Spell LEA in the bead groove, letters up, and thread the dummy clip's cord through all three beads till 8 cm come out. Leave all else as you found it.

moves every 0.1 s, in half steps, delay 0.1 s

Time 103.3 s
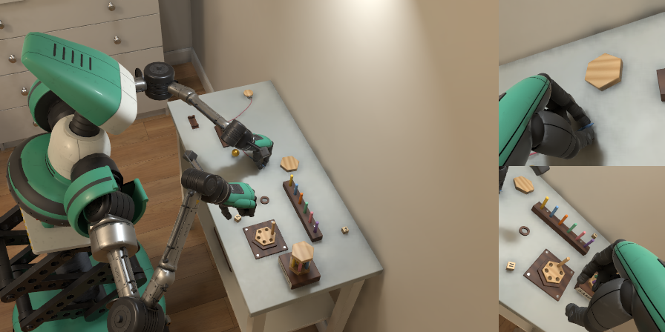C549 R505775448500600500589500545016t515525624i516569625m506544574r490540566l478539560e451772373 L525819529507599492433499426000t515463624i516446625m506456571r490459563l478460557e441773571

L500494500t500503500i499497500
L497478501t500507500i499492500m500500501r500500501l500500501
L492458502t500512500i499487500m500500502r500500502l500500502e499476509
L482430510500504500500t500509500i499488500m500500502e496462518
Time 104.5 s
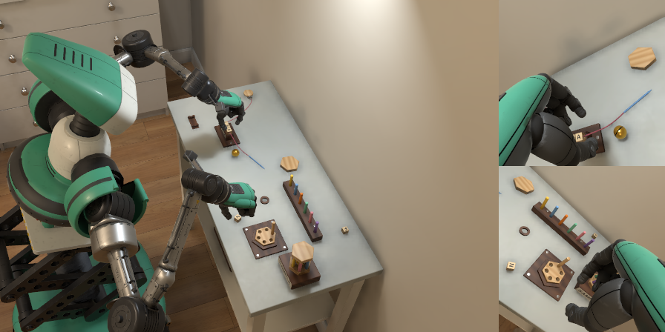C549 R505775448499600500589501545016t515525624i516569625m506544574r490540566l478539560e451772373 L496787543503600496415500447018t515476624i515430625m506456574r490460566l478461560e425761594

L387470556505526503500e394498563
L395474550504522505500e399500552
L410478545504516505500e407500539
L434482534502510504500
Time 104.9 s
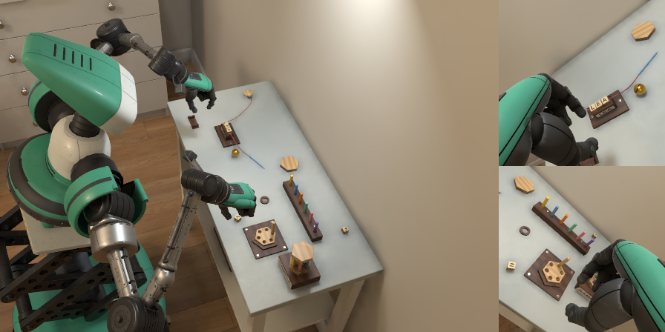C549 R505775448499600500589501545016t515525624i516569625m506544574r490540566l478539560e451773373 L473781554501600499408501462018t515476624i515430625m506456574r490460566l478461560e403761608

L453488522
R500500500 L476494511
L492498505
hold
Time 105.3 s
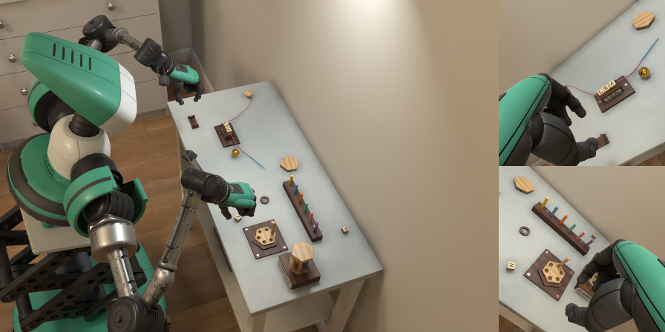C549 R505775448500600500589500545016t515525624i516569625m506544574r490540566l478539560e451772373 L465779558500600500406500465018t515476624i515430625m506456574r490460566l478461560e392760611

hold
hold
hold
hold
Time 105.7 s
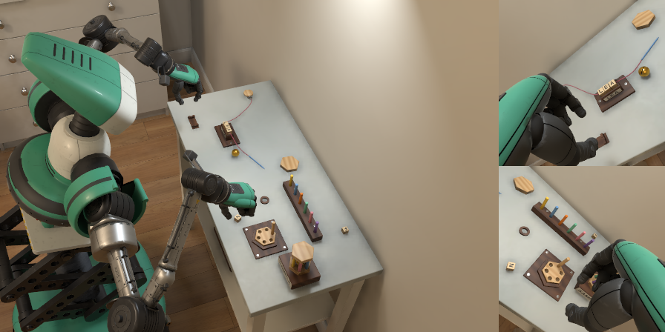C549 R505775448500600500589500545016t515525624i516569625m506544574r490540566l478539560e452772373 L465779558500600500406500465018t515476624i515430625m506456574r490460566l478461560e392760611

hold
hold
hold
hold
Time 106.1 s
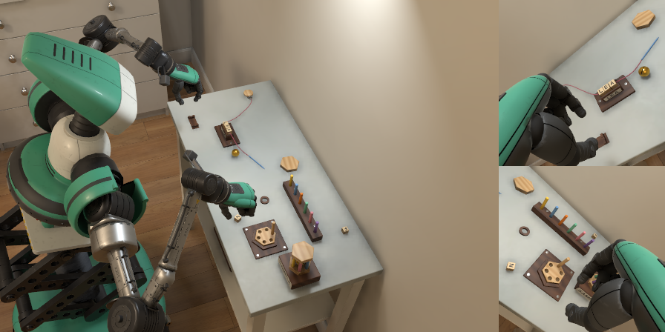C549 R505775448500600500589500545016t515525624i516569625m506544574r490540566l478539560e452772373 L465779558500600500406500465018t515476624i515430625m506456574r490460566l478461560e392760611

done
